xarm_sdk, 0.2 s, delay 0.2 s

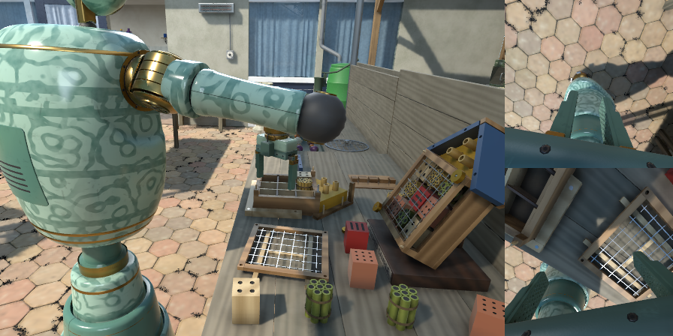R 346 -330 164, 0 0 -100, -20 -98 0, 110. L 343 330 162, 0 -1 -100, 54 -84 1, 29. Base. Camera -413 -780 514, 77 54 -34, 57 -82 1
right.set_servo_cartesian([345.6, -330.4, 163.9, 179.7, 0.1, -11.8])
right.set_gripper_position(850)
left.set_servo_cartesian([342.9, 329.9, 161.7, 179.7, 0.3, 32.4])
left.set_gripper_position(226)
base.move(0.0, 0.0, 0.0)

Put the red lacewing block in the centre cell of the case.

right.set_servo_cartesian([346.1, -330.3, 163.8, 179.7, 0.1, -11.8])
left.set_servo_cartesian([343.3, 330.0, 161.5, 179.7, 0.3, 32.4])
base.move(-2.2, -13.6, 2.4)
